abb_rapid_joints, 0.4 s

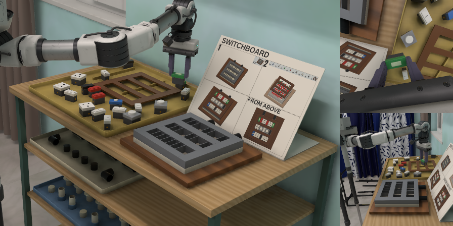R joints 62 95 -83 77 94 -98 -9, 792 -235 152, 0 1 -100, -42 91 1, 43. Torso joints 626. Base. Camera -545 -1455 818, 67 62 -41, 70 -71 5
MoveAbsJ [61.9,95.2,-83.0,77.0,94.2,-97.8,-8.9], vmax, fine, tool0;
g_MoveTo 43.1;
Set_torso [626.0];
Set_base [0.0,0.0,0.0];

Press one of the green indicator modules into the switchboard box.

MoveAbsJ [68.4,94.4,-81.9,79.7,93.5,-98.7,-29.5], vmax, fine, tool0;
g_MoveTo 33.5;
Set_torso [627.2];
Set_base [0.1,0.0,0.0];
